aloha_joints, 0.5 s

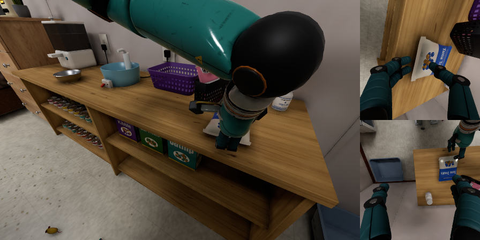R joints 153 57 -114 97 -56 75 147, 515 -108 331, 0 0 -100, 0 100 0, 126, tips 0 -75 146, 12 74 147, -12 74 147. L joints 95 41 -92 121 -147 98 125, 463 87 60, 56 19 -81, 77 23 59, 36, tips 0 27 145, 12 -26 147, -12 -26 147. Torso joints 356. Camera 168 45 276, 71 42 -56, 51 -86 0
[1.660, 0.711, -1.601, 2.113, -2.563, 1.717, 2.174, 0.29, 0.000, 0.027, 0.145, 0.012, -0.026, 0.147, -0.012, -0.026, 0.147, 2.678, 0.994, -1.990, 1.685, -0.969, 1.303, 2.574, 1.00, 0.000, -0.075, 0.146, 0.012, 0.074, 0.147, -0.012, 0.074, 0.147, 0.356]

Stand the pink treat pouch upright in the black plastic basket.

[1.641, 0.702, -1.609, 2.064, -2.580, 1.678, 2.166, 0.29, 0.000, 0.028, 0.145, 0.012, -0.026, 0.146, -0.012, -0.027, 0.146, 2.678, 0.994, -1.989, 1.684, -0.969, 1.303, 2.573, 1.00, 0.000, -0.075, 0.146, 0.012, 0.074, 0.147, -0.012, 0.074, 0.147, 0.356]
